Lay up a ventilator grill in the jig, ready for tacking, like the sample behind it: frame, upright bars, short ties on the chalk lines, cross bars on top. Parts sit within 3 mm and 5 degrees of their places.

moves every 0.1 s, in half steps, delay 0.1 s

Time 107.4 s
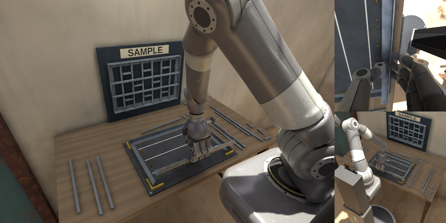C532 R541645393509599486549483415000t500489675i530509678m500509678r470509677e528500341

hold
R502496499500502500500
hold
hold
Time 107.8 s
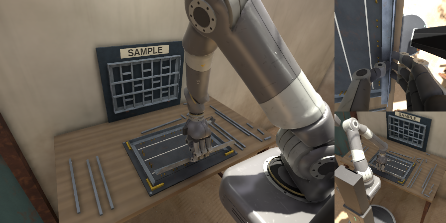C532 R541644393509598485549483414000t500489675i530509678m500509678r470509677e528500341

hold
hold
hold
R500500500 B500500500
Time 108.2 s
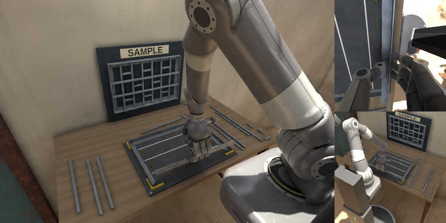C532 R541644393509598485549483415000t500489675i530509678m500509678r470509677e528500341

R501512497
R501524494502498499500
R502526496
R501520497
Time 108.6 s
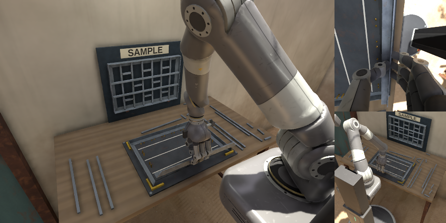C532 R542649392509598485549483415000t500489675i530509678m500509678r470509677e526502343

R502510499500500500500
hold
hold
R500496500t500523488i500486493m500487494r500490496
R499500498
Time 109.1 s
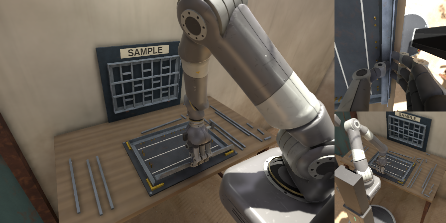C532 R542651392509598485549483415000t500489675i530509678m500509678r470509677e525503344

R498510497508498502500
R498518497514498503500
R498516497
R500514500
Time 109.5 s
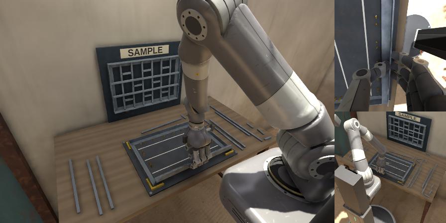C532 R541654391508599491550488414000t500489675i530509677m500509678r470509677e525504344

R498512504
R498512504
R499512503
R498518501
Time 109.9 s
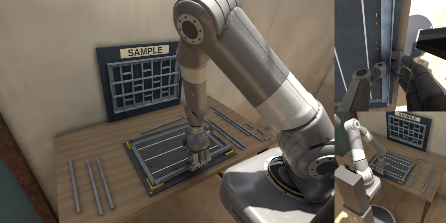C532 R541657392508599491550489414000t500489675i530509677m500509677r470509678e523506345

R500516500
R500516500i500488495r500488494
R500518500
R500518500
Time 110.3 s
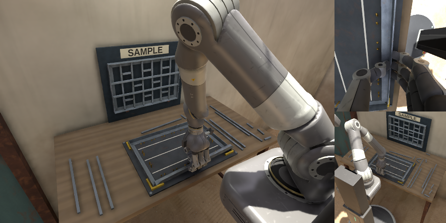C532 R541658392508599492550489414000t500490674i530510677m500510678r470510678e522507346

hold
R501518497
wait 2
R502512499
R502504499496500500500
R503490498493500500500
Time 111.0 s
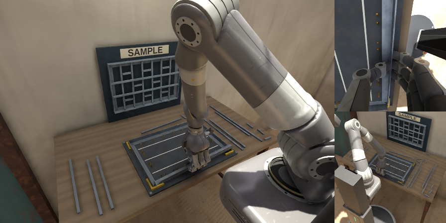C532 R541658392508599492550489414000t500491674i530510677m500510678r470510677e523506346

R504476500490500499500
R504468500491500501500
R503468501494500502500
R501478502
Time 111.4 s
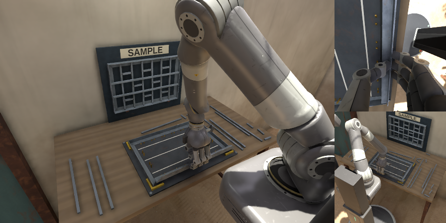C532 R542653392507599486550484415000t500490674i530511678m500510678r470510677e525504346

R500486500497500499500
R499492498
hold
R501496502501500497500
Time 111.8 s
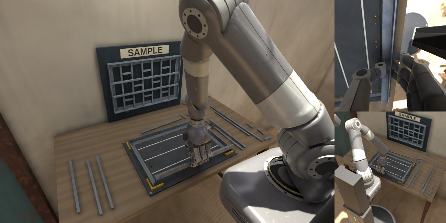C532 R542651392507598484550483415000t500490674i530511678m500510678r470510677e526503346

hold
R500498500
hold
hold
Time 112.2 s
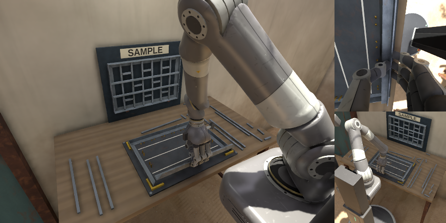C532 R542651392508598484550482415000t500490674i530511678m500510678r470510677e526503346

R501510497504500500500t500523488i500486494m500487495r500488496
R500522496507498500500
R499520498
R499514503
R498512504
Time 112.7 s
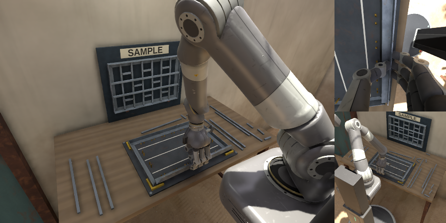C532 R541655392508599487551485415000t500490675i530510678m500510678r470510678e524506347

R498512504
R499512503
R500518500
R500514500
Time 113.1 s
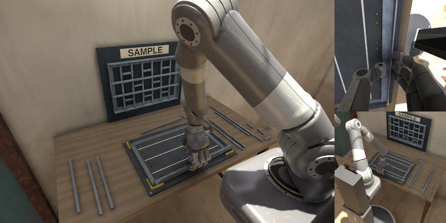C532 R541658393508599487551485415000t500491674i530511678m500511678r470510678e522507348

R500516500t500521489m500486494r500487494
R500518500
R500520500
R502520499498500501500
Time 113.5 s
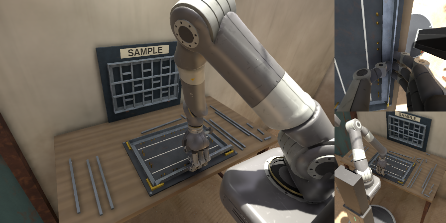C532 R541658393508599488551486415000t500492673i530512678m500511679r470511678e522508348

hold
hold
R501514497
R501506497494500499500
R502492499493500500500
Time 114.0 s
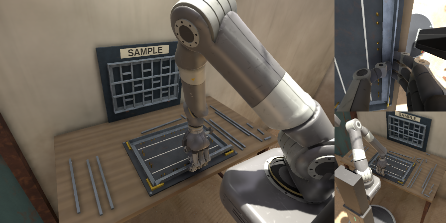C532 R541658393508599488551486415000t500492673i530512678m500511679r470511678e522508348

R503478498493500500500
R503468498493500500500
R502468499493500500500
R500478500496500500500
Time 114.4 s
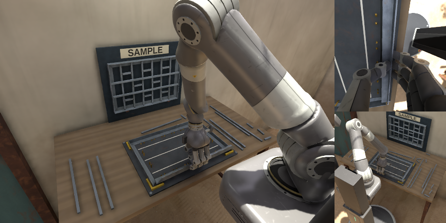C532 R541654392508598483551481416000t500491674i530511678m500511679r470511678e525505348

R500486500
hold
R500496500
R498498501499500498500
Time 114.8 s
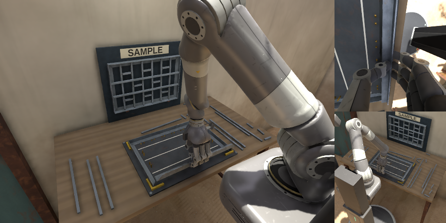C532 R541652392508598482551480416000t500491674i530511678m500511679r470511678e526504347

hold
hold
R499508498504500500500
R498518497507500500500
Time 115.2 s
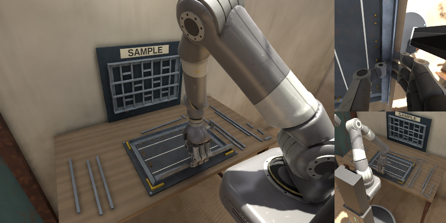C532 R541652392508598481551480416000t500491674i530511678m500511679r470511678e525505347

R499518498
R501514502
R499512503t500522488i500486494m500486494
R498510504
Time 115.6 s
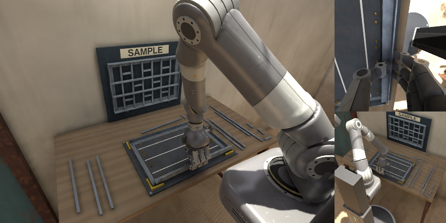C532 R541656392508598484551482416000t500491674i530511678m500511679r470511678e523507349

R498512504
R498514501
R500512500
R500514500
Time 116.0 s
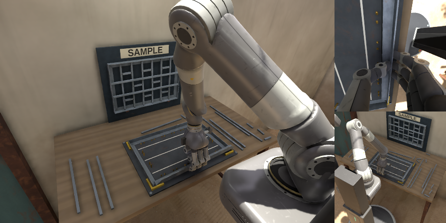C532 R541658393508598485550482415000t500492674i530512678m500511679r470511678e522509349

R500518500t500520490r500486494
R500520500
hold
hold
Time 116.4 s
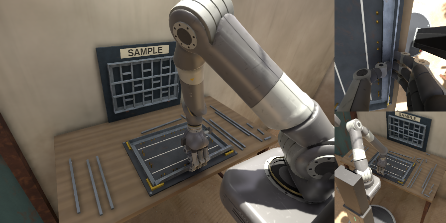C532 R541658393508599485551483415000t500493673i530512679m500512679r470512678e522509349

R499498503500500500500 B500500500
hold
hold
R501500497
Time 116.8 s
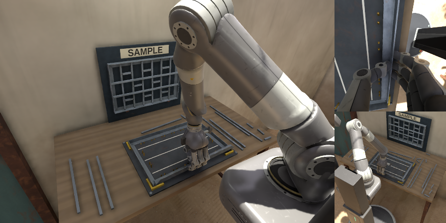C532 R540658393508599485550483415000t500492674i530512679m500511679r470511678e522508349

hold
R500498500500500500500 B500500500
hold
hold
hold
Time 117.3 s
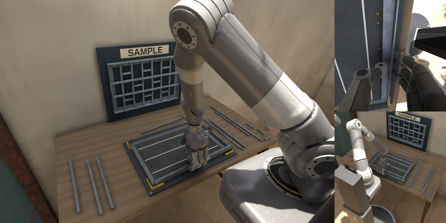C532 R541658393508599485550483415000t500492674i530512679m500511679r470511678e522508349

R500496500 B500500500
hold
hold
hold
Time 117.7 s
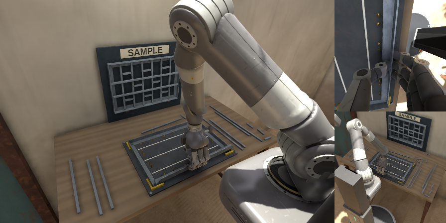C532 R541658394508599485550483415000t500492674i530512679m500511679r470511678e522508349

R499502498t500519490i500487494m500487494r500488495
Rt500509496i500494498m500494498r500495498
Rt500499500i500501500m500501500r500501500
Rt500498500i500502500m500502500r500502500
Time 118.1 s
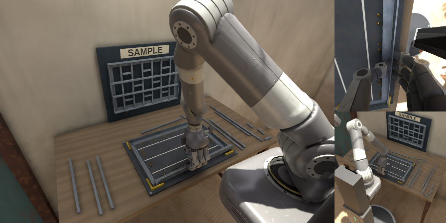C532 R541658394508599485550483415000t500491674i530513679m500512679r470512679e522508349

R499500498t500497500i500503499m500503499r500502499
Rt500496500i500503499m500503499r500503499
Rt500492501i500504499m500505499r500505499
Rt500490502i500503500m500504500r500504500
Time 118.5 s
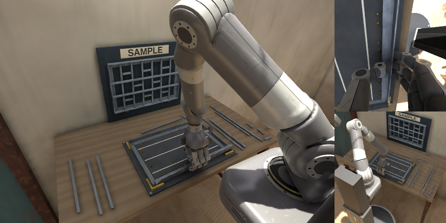C532 R541658393508599485550483415004t500488673i530516678m500516678r470515678e522508349

Rt500488503m500502500
Rt500488503
Rt500489503
Rt500489503
